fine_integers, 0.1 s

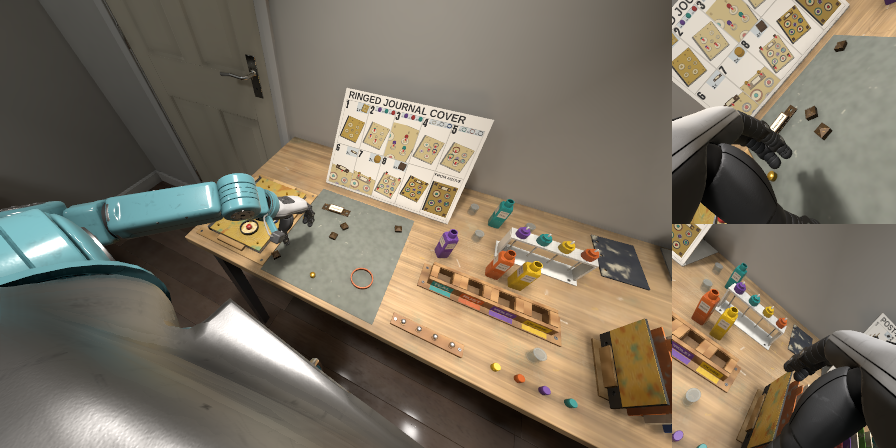R 400 -304 230, 0 0 -100, 100 0 0, 96, tips 15 -12 123, 21 106 124, 4 106 125. L 389 347 82, 0 0 -100, -100 4 0, 63, tips 15 -8 125, 24 -86 125, 6 -86 125. Base. Head 34 51. Camera 117 43 598, 52 35 -78, 56 -83 0
39981,-30429,22977,-22210,-22212,54,9600,1503,-1201,12308,2122,10562,12426,404,10632,12533,38909,34711,8180,-21709,22692,59,6332,1514,-796,12452,2362,-8627,12549,623,-8630,12509,0,0,0,5944,8893

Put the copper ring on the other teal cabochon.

39991,-30431,22945,-22204,-22223,14,9600,1500,-1198,12309,2123,10560,12426,403,10630,12534,39500,29190,7880,-21684,22743,5,6380,1515,-748,12451,2390,-8678,12548,626,-8606,12506,0,0,-1,5937,8893
